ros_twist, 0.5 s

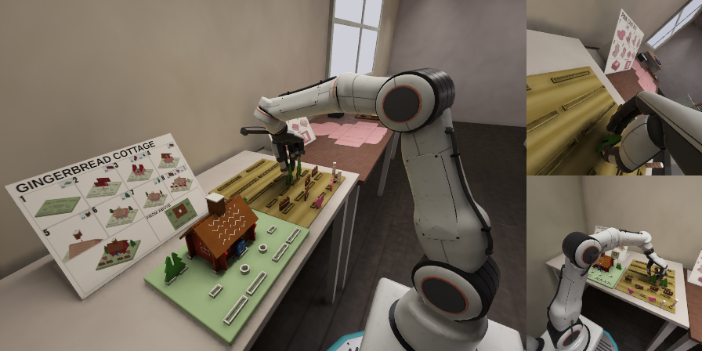R 598 -297 59, -17 -3 -98, 25 -97 -1, 30, tips 22 40 176, 34 90 178, 9 93 178, -14 57 94, -30 55 85. Base. Camera 177 470 482, 51 -73 -46, -83 -56 -5

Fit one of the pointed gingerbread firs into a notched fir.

twist: {linear: {x: 0.000, y: 0.001, z: 0.035}, angular: {x: 0.00, y: 0.00, z: 0.00}}
gripper: {position: 0.012}
thumb: {thumb_x: 0.001, thumb_y: 0.011, thumb_z: -0.001}
index: {index_x: 0.000, index_y: -0.007, index_z: -0.002}
middle: {middle_x: 0.000, middle_y: -0.007, middle_z: -0.001}
ring: {ring_x: 0.000, ring_y: 0.000, ring_z: -0.008}
little: {little_x: 0.001, little_y: 0.001, little_z: -0.009}
cmd_vel: {linear: {x: 0.000, y: 0.000}, angular: {z: 0.000}}
